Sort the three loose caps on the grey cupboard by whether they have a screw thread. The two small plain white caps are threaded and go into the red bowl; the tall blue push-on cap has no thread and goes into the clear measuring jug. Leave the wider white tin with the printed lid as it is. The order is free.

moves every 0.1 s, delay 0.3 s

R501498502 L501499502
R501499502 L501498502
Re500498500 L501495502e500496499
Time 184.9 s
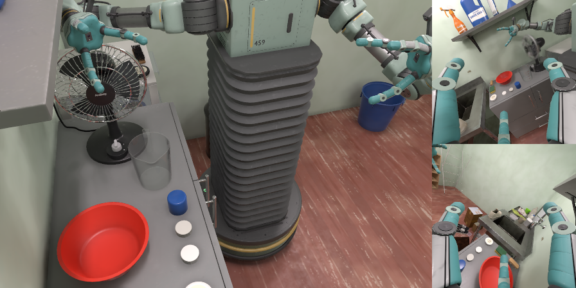C544 R441593416566507425425501434142t500418647i571541647m429541647e397621523 L585602418401507492491491599142t500582647i571459647m429459647e646649471

Re501496501 L501491502e500492499
R501499501e501493502 L501486501e499487499
Re502490503 L500482501e499482500
Re502488504 L500478501e499479500
Re503487505 L500476502e500476500
Re503487505 L501474502e500475500
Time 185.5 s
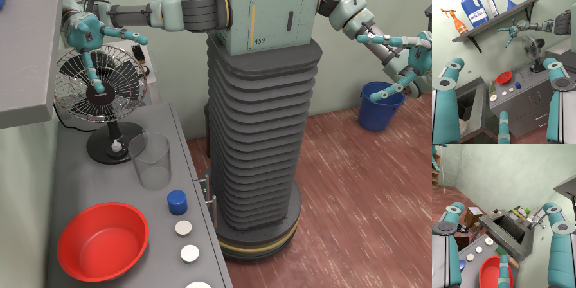C544 R441593416566507425425501434142t500418647i571541647m429541647e397620524 L585599418401507492491491599142t500582647i571459647m429459647e646647471

Re503486505 L501472502e500473500
Re504485504 L501471502e500472500
Re504485504 L501472502e500472500
Re504486504 L501474502e500474501
Re503487503 L501477502e499477500
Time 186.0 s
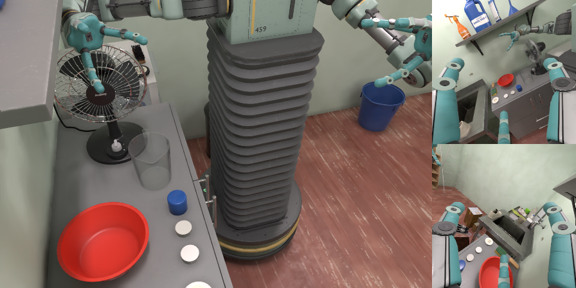C544 R441593416566507425425501434142t500418647i571541647m429541647e398615526 L585589418401507492491491599142t500582647i571459647m429459647e646637471

Re503488502 L501480502e499480500
R500498502 L501484501e499484499
L501488501e500487499
L501492501
hold
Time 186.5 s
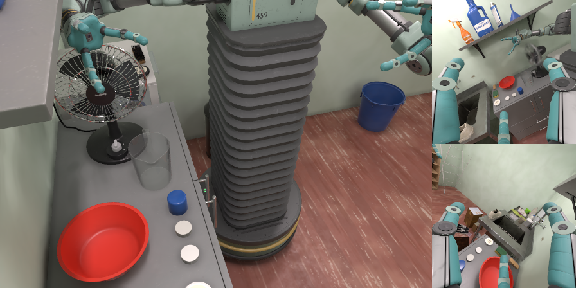C544 R441593416566507425425501434142t500418647i571541647m429541647e400610528 L585580418401507492491491599142t500582647i571459647m429459647e646627471

L501497502
hold
hold
R502498500t500501500i499500500m501500500
R505502492501499502500t500509500i492496500m508496500
R509508482502498504500t500512500i490494500m510494500
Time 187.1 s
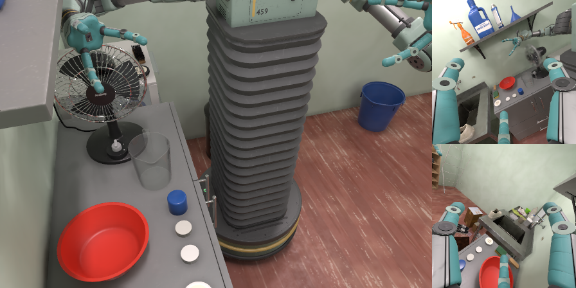C544 R440593416566507425425501434142t500418647i571541647m429541647e400608529 L585578418401507492491490599142t500582647i571459647m429459647e646624471

R514515469504498507500t500511500i491494500m509494500
R519521460505497509500t500507499i491495499m509495499
R523527454507496512500t500506500i491495500m509495500
R525533452509495514500t500505500i491495500m509495500
R527539454510494517500t500506500i490494500m510494500
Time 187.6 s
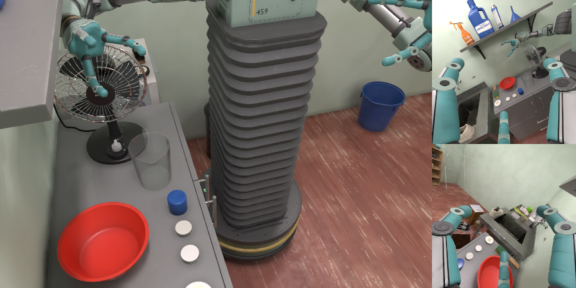C544 R443597410567512427426499432121t500431647i560534647m440534647e398606523 L585578418401507492491491599142t500582647i571459647m429459647e646624471

R527543458511494519500t500507500i490494500m510494500
R526546465511493520500t500508500i490494500m510494500
R524547473512493520500t500508500i496498500m504498500
R522547481512493520500t500508500i497498500m503498500
R520547489512493520500t500508500
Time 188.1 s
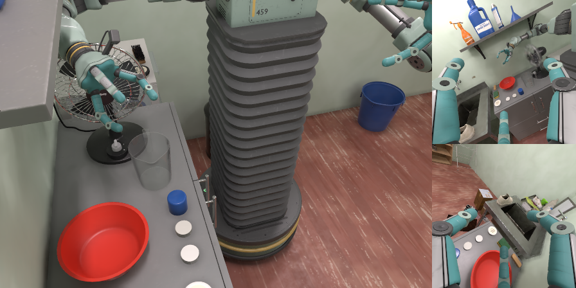C544 R453613391567536435433494426092t500441647i545526647m455526647e394594500 L585578418401507492491491599142t500582647i571459647m429459647e646624471

R518547495512493521500t500499500i494497499m506497499
R517548501512493521500t500508499i485491497m515491497
R515548506512493521500t500504500i497498500m503498500
R514548510512493520500t500503500i505503501m495503501
R513548514512493520500
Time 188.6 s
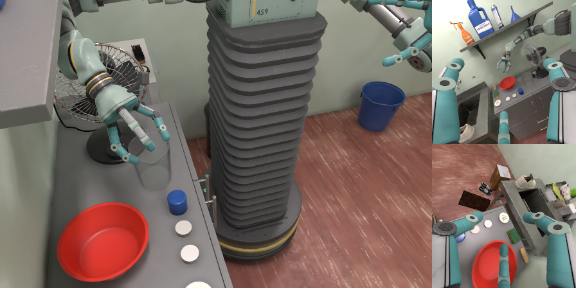C544 R461634385560563451443490418076t500450647i538522646m462522646e397587480 L585578418401507492491491599142t500582647i571459647m429459647e646624471

R512548517512493520500e515500464
R511549520512492521500e516501465
R510549522512492521500e518501464
R509550524512492521500e521502462
R507550524512493520500
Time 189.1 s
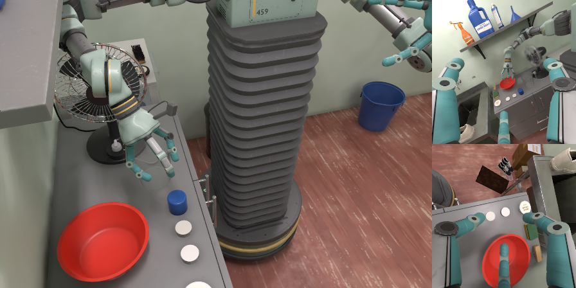C544 R466655389543585469455490411075t500454647i539523647m461523647e402587466 L585578418401507492491491599142t500582647i571459647m429459647e646624471

R506549523512493520500
R505548522511493519500
R505544518510494518500
R504538514509495515500
R503529509507496512500
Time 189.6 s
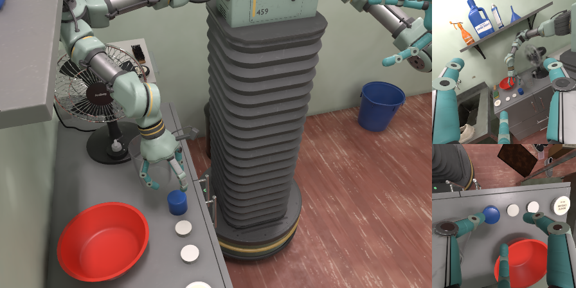C544 R468676398519597488467494406076t500454647i540523647m460523647e409588452 L585578418401507492491491599142t500582647i571459647m429459647e646624471

R502521505505497509500
R501512504
R500505502
hold
hold
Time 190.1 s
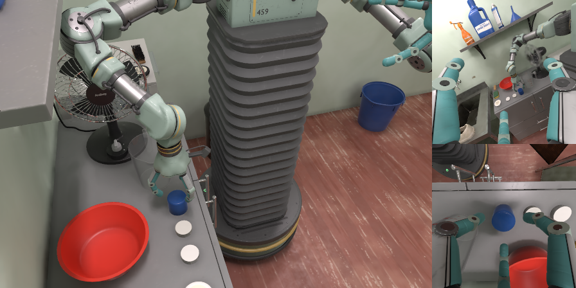C544 R469690403501600499474499403076t500454647i540523647m460523647e420592440 L585578418401507492491491599142t500582647i571459647m429459647e646624471

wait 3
R501498501
R501497502
hold
R501497502
hold
hold
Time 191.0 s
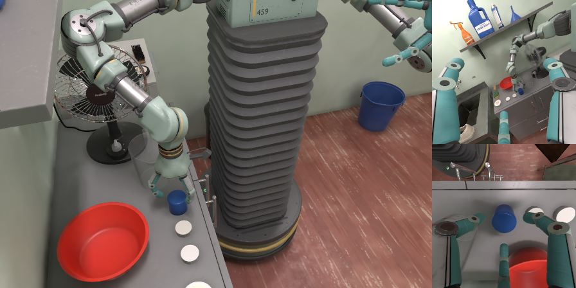C544 R469691403500600500475500403076t500454647i540523647m460523647e421593438 L585578418401507492491491599142t500582647i571459647m429459647e646624471

R501504502t500502500i497498500m503498500
R501509502t500510499i488493498m513493498
R501514502t500503500i497498500m504498500
R501514501t500512498i487492497m513492497
R501512501t500498501i504502501m496502501
R501509502t500496501
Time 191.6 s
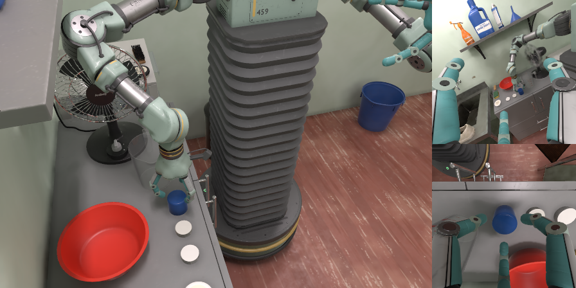C544 R469693403500600500475500403062t500460646i533519646m467519646e421593438 L585578418401507492491491599142t500582647i571459647m429459647e646624471

R501505502t500494501i507504501m492505501
R500504502m493505502
Rm493504502
Rm494504502
Rm495503502
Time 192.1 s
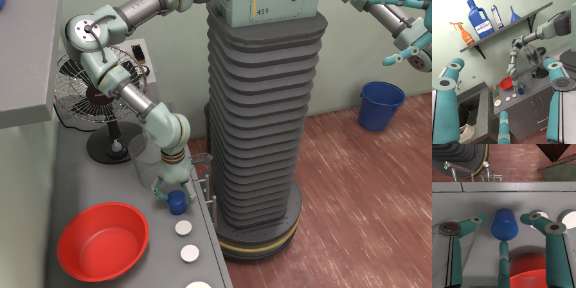C544 R469696403499600499474499403065t500458647i536521647m467519645e423596437 L585577418401507492491491599142t500582647i571459647m429459647e646624471

hold
hold
Rm502499501
Rm504498501
Rm506497501
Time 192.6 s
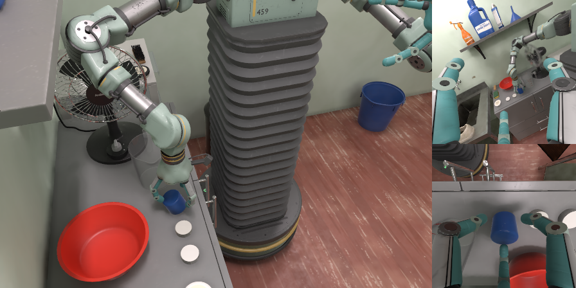C544 R469697403499600499474499403072t500458647i536521646m458524647e423596437 L585578418401507492491491599142t500582647i571459647m429459647e646624471

R501500502m507497501
R503498503m507496501
R504495503m507496500
R505493503m507497500
R503491503m505498500
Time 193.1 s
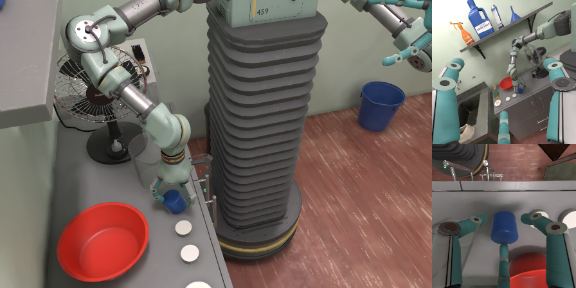C544 R469696403499600499474499403071t500458647i536521646m460523647e423596437 L585577418401507492491491599142t500582647i571459647m429459647e646624471

R501488502
R498487501m498501500
R497487500
R497490500m497501500
hold
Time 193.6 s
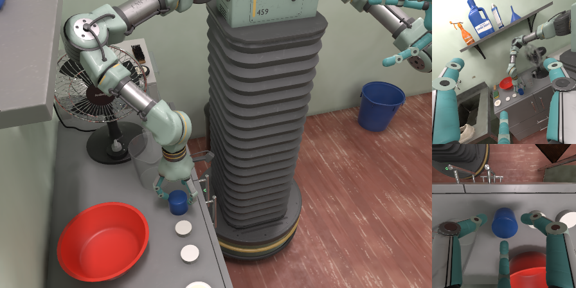C544 R470694404500600500475500403065t500458647i536521646m467520647e422595437 L585578418401507492491490599142t500582647i571459647m429459647e646624471

R499497501
hold
hold
hold
R499504501t500497500i503502500m497502500
R498510501500499500500
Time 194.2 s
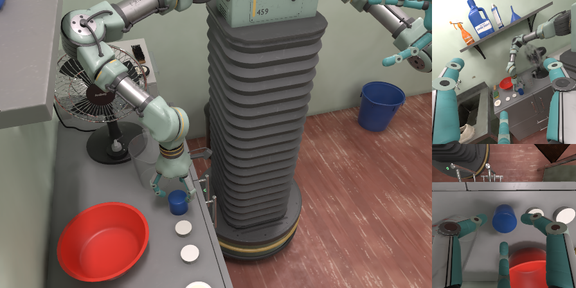C544 R469691403500600500475500403067t500458647i536521646m464521647e421593438 L585578418401507492491491599142t500582647i571459647m429459647e646624471

R498515500
R499515500
R500513501
R500510501500500500500
R500506501
hold
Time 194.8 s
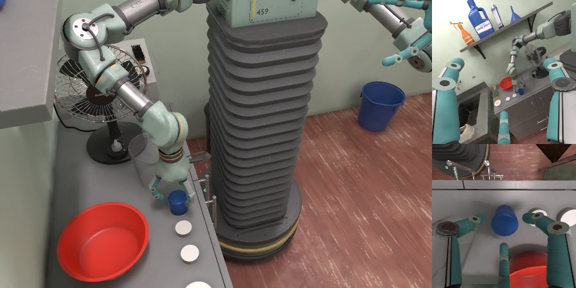C544 R468695403500600500475500403073t500456647i539522646m462522647e422595438 L585578418401507492491491599142t500582647i571459647m429459647e646624471

hold
hold
Rt500504500i496498500m504498500
Rt500512500i490494500m511494500
Rt500512500i490494500m511494500
Rt500512500i490494500m510494500
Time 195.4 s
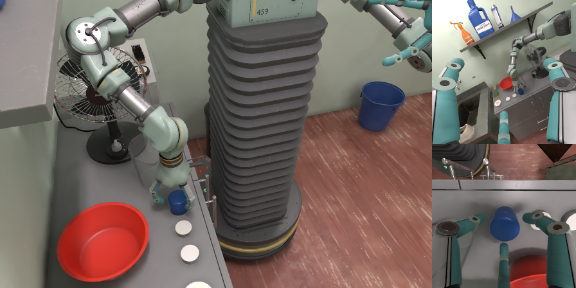C544 R468698403500600500475500403073t500455647i539523646m461522647e423597437 L585578418401507492491491599142t500582647i571459647m429459647e646624471

Rt500503500i499499500m502499500
Rt500504498i495497498m506496497
Rt500508496i489494496m511493495
Rt500512496i485491495m515491494
R501498501
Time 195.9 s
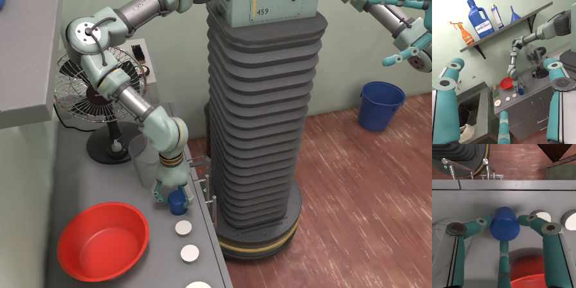C544 R468698403500600500475500403053t500467648i531518647m470518648e423597437 L585578418401507492491491599142t500582647i571459647m429459647e646624471

R501496501
R501493501
R501485502
R500476502
R500463503
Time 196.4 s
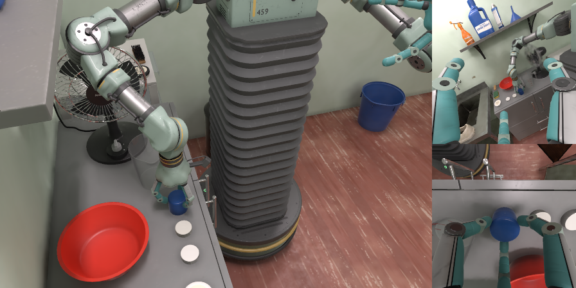C544 R468698403500600500475500403050t500468646i530517646m472517646e423597437 L585578418401507492491491599142t500582647i571459647m429459647e646624471

R499453503500501500500
R498443505502505501500e489472508
R497436507503509502500
R494433510505514503500
R491432514505517503500
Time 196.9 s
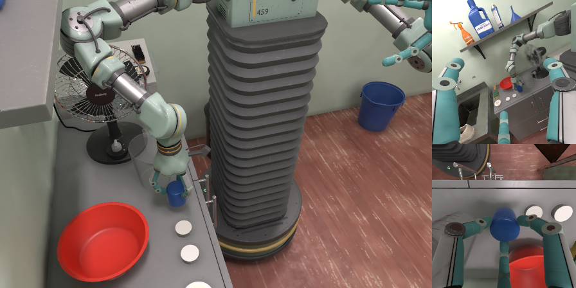C544 R468686403500600500475500403050t500468646i530517646m472517646e420592440 L585578418401507492491491599142t500582647i571459647m429459647e646624471

R485436521506519503500
R480443529506519504500
R472460539506519504500
R467479546506519504500
R467499545506518503500
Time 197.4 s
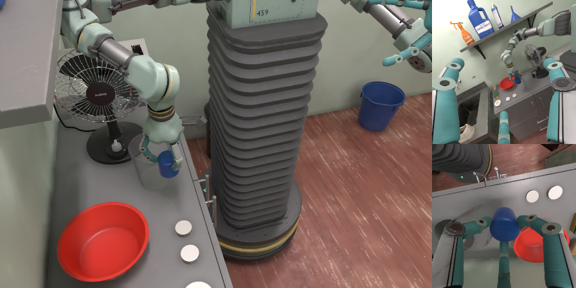C544 R464660408497600506455504411050t500468646i530517646m472517646e414581446 L585578418401507492491490599142t500582647i571459647m429459647e646624471

R471511540505516503500
R478516530504512502500
R484516522503509502500 L501499501
R491510514
hold
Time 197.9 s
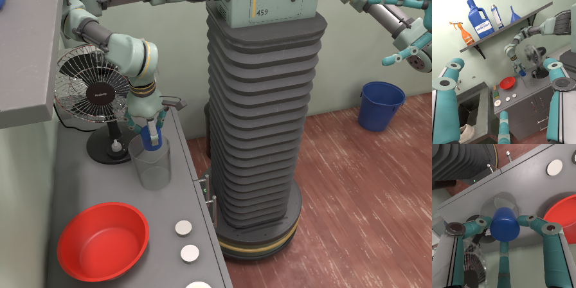C544 R452655425496599515434508425050t500468646i530517646m472517646e404583462 L585577418401507492491491599142t500582647i571459647m429459647e646624471

hold
R501499502
hold
R501499501
R501503501
R501510502
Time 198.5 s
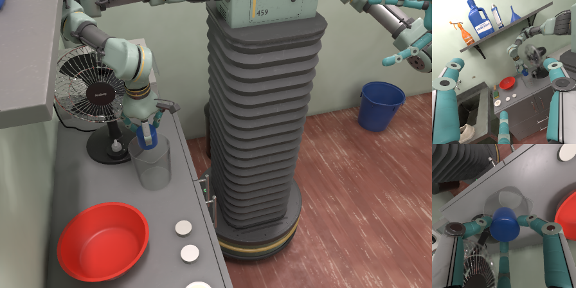C544 R449659429495598517430509429050t500468646i530517646m472517646e401586467 L585577418401507492491491599142t500582647i571459647m429459647e646624471

R500519503
R500526504
R500530504
R500531503
R501529502i486492495m513491496
R501525501
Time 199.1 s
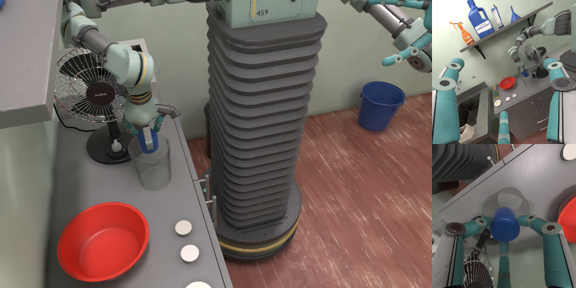C544 R449664429495598517430509429050t500468646i530517646m472517646e402586466 L585578418401507492491491599142t500582647i571459647m429459647e646624471

R501519501
R500514502
R501508502
hold
hold
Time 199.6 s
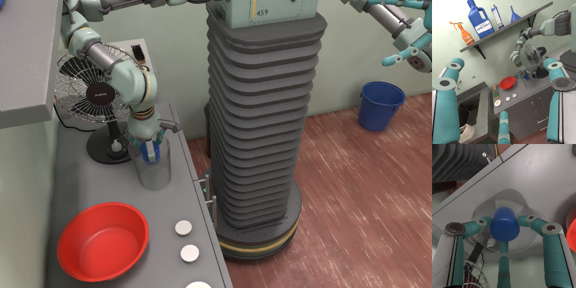C544 R448676430495598517430509429050t500468646i529517646m472516647e403588462 L585578418401507492491491599142t500582647i571459647m429459647e646624471

hold
hold
R500498501t500506498i493496498m507496498
Rt500499500i499500500m501500500
Rt500498500i501501500m499501500
Rt500498500i502501500m498501500
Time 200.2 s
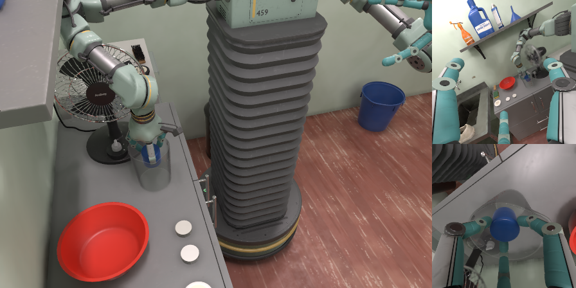C544 R449679430495598517430509429050t500468646i529517646m472516647e404588462 L585578418401507492491491599142t500582647i571459647m429459647e646624471

Rt500498500i502501500
R501498501t500499500
R501497501m499501500
R501496501m498501500
R501492501
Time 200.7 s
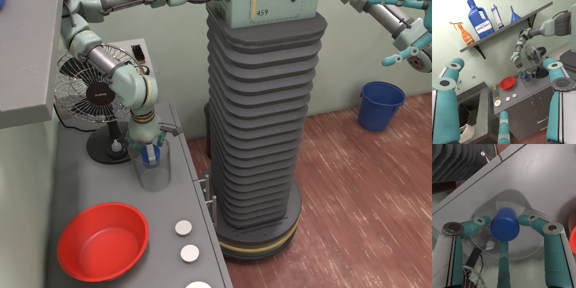C544 R448678430495598517430509429055t500464647i532519646m470517647e404588462 L585577418401507492491491599142t500582647i571459647m429459647e646624471

R501485502
R501478502i499500500
R501473502t500499500
R500476502
R500483501
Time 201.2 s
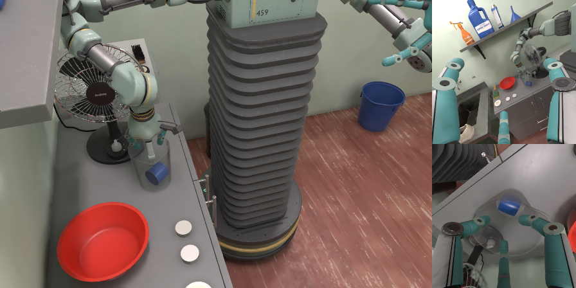C544 R449676430495598517430509429057t500464647i532519646m468518647e403588462 L585578418401507492491491599142t500582647i571459647m429459647e646624471

Ri501500500
hold
hold
hold
R502493500497502501500t500496500i503502500m496502500
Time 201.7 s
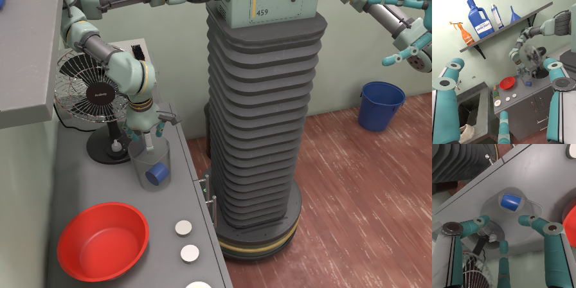C544 R448669430495598517430509429058t500463647i532519646m468518647e402587465 L585578418401507492491491599142t500582647i571459647m429459647e646624471

R503488498495505502500t500491500i508504500m492505500
R506481493492509503500i507504500
R510478487490511504500
R515478479487514505500
R519480472485516506500
R521484467484517506500
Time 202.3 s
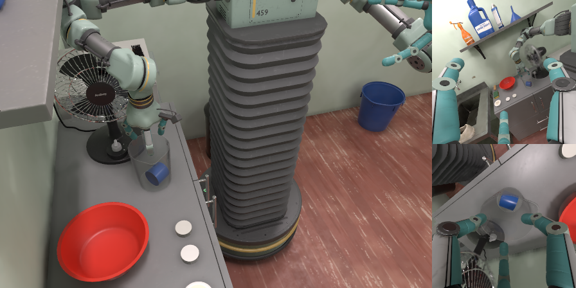C544 R449666429495599513427505432072t500456647i538522646m462522647e402587466 L585577418401507492491491599142t500582647i571459647m429459647e646624471

R523488464483518506500
R523493463483518506500e523490462
R524498464482518506500
R523503464482518506500
R523509464482518506500
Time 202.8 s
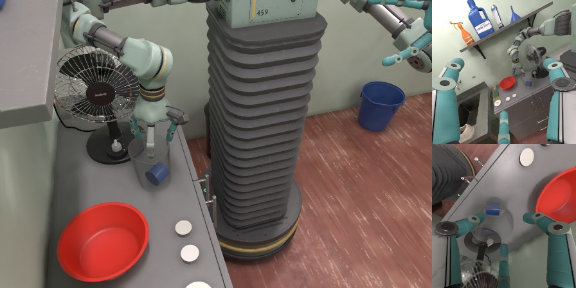C544 R456659417487599495414487450075t500455647i540523646m460523647e406584458 L585578418401507492491491599142t500582647i571459647m429459647e646624471

R522514466483518506500
R522519467483518506500
R520524470483518506500
R518529473482518506500
R516533476482517506500e545520466
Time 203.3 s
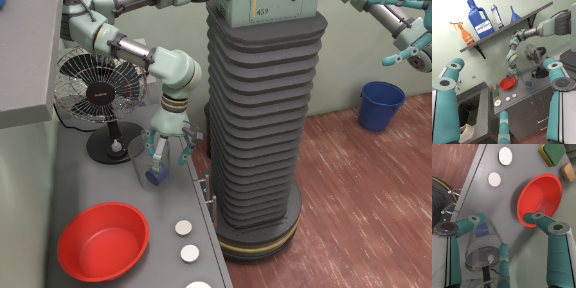C544 R464661401475594477407470478075t500454647i540523646m460523647e417583442 L585578418401507492491491599142t500582647i571459647m429459647e646624471

R514536480482517506500e553515465
R512539484483518506500e559509465
R510541487483518506500e564509467
R507542490483518505500e565515472
R506541493483517505500e562525479
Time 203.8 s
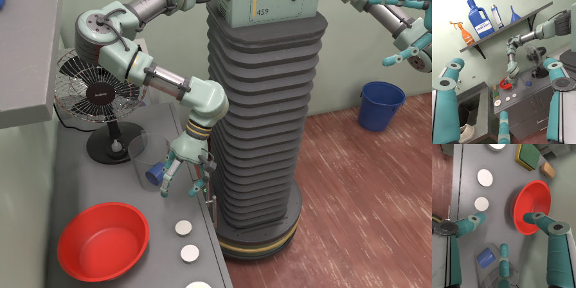C544 R471673389460584463409460510075t500454647i540523646m460523647e435590427 L585578418401507492491491599142t500582647i571459647m429459647e646624471

R504538496484515505500e553528486
R503532498487513504500e544530492
R501525500490510503500
R500518501493508502500
hold
